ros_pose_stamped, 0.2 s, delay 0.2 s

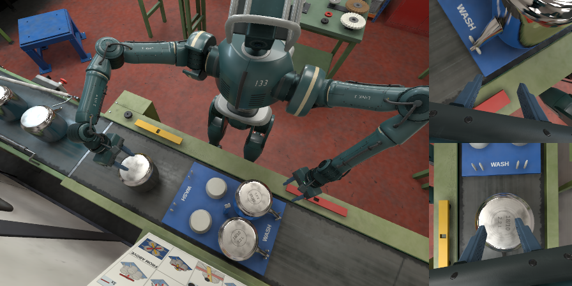R 513 -304 196, -7 37 -93, 98 19 1, 50. L 325 331 88, 27 -28 -92, -70 -71 1, 62. Base. Camera 647 119 965, -40 -17 -90, -41 91 1
right_pose: {position: {x: 0.5135, y: -0.3042, z: 0.1965}, orientation: {x: -0.624, y: -0.757, z: -0.125, w: 0.147}}
right_gripper: {position: 0.0504}
left_pose: {position: {x: 0.3247, y: 0.3306, z: 0.0875}, orientation: {x: 0.908, y: -0.370, z: 0.181, w: 0.080}}
left_gripper: {position: 0.0616}
base: {forward: 0.0000, left: 0.0000, turn_left: 0.000}

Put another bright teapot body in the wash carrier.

right_pose: {position: {x: 0.5134, y: -0.3050, z: 0.1962}, orientation: {x: -0.624, y: -0.757, z: -0.125, w: 0.148}}
left_pose: {position: {x: 0.3247, y: 0.3297, z: 0.0879}, orientation: {x: 0.908, y: -0.370, z: 0.181, w: 0.079}}
base: {forward: -0.0049, left: -0.0497, turn_left: 0.052}
